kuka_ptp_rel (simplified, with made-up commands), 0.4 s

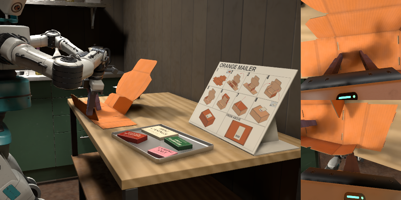R joints 53 68 -54 126 94 -84 61, 344 -211 872, -4 33 -94, -14 -94 -32, 0. L joints 99 18 -111 100 83 -68 80, 476 39 837, 22 -2 -98, -8 -100 0, 69. Torso joints 320. Base. Camera -113 -1413 1169, 53 83 -19, 84 -54 0

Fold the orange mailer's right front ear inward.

R: PTP_REL {A1 8.79, A2 -18.28, A3 -5.60, A4 -12.94, A5 -6.02, A6 -7.80, A7 4.90}
L: PTP_REL {A1 -0.07, A2 0.10, A3 -0.09, A4 0.12, A5 -0.16, A6 0.09, A7 0.08}
L: GRIP(68.9)
SET_torso({t1 1.0})
